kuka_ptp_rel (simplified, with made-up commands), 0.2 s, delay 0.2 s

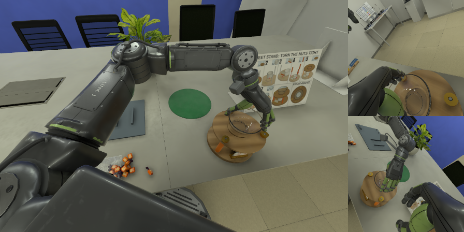R joints 130 67 -98 90 -54 89 151, 423 -321 344, -2 -2 -100, 51 86 -2, 36, tips 15 21 125, 23 72 125, 6 73 125, -10 40 66, -22 39 60. L joints 99 7 -92 80 119 -59 -31, 428 -134 170, -2 1 -100, 15 99 1, 96, tips 15 20 119, 21 -111 122, 4 -107 125, -12 -104 122, -28 -102 104. Torso joints 299. Base. Head 20 50. Camera 94 24 512, 60 22 -77, 34 -94 0

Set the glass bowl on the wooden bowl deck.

R: GRIP(36.2)
L: PTP_REL {A1 -0.51, A2 -0.12, A3 -0.03, A4 -0.12, A5 -0.43, A6 0.16, A7 -0.09}
